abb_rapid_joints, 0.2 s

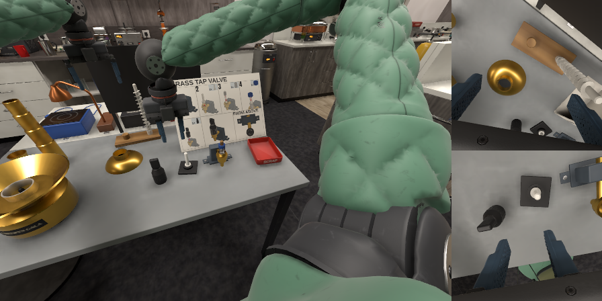R joints -38 131 49 131 115 -71 87, 562 -210 183, 0 1 -100, -36 -93 -1, 44. L joints 107 8 -91 64 104 -98 56, 900 -112 281, 0 0 -100, 0 -100 0, 110. Torso joints 466. Camera 128 -58 476, 60 -50 -63, -64 -77 0
T_ROB_R: MoveAbsJ [-38.1,131.2,48.6,130.8,115.4,-71.4,87.2], vmax, fine, tool0;
T_ROB_R: g_MoveTo 44.0;
T_ROB_L: MoveAbsJ [107.2,8.0,-91.2,63.6,104.4,-98.3,56.5], vmax, fine, tool0;
T_ROB_L: g_MoveTo 110.0;
Set_torso [465.5];

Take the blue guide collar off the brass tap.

T_ROB_R: MoveAbsJ [-34.6,124.2,45.9,133.8,113.8,-75.1,84.7], vmax, fine, tool0;
T_ROB_L: MoveAbsJ [107.3,8.1,-91.2,63.5,104.4,-98.3,56.4], vmax, fine, tool0;
